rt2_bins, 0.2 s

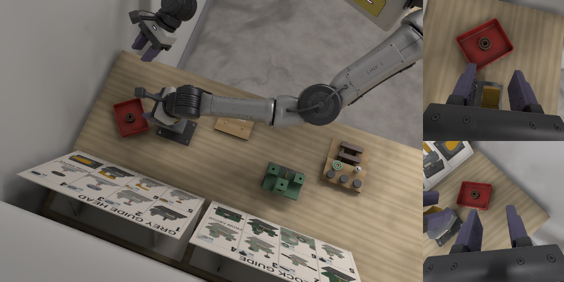R 561 -316 183, 77 -12 -63, -16 -99 0, 38. L 645 -193 113, 28 -61 -74, -91 -42 0, 50. Camera 859 267 1237, -22 -23 -95, -71 71 0

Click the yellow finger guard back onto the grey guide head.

0 128 128 128 128 128 128 153 127 131 137 128 128 128 121
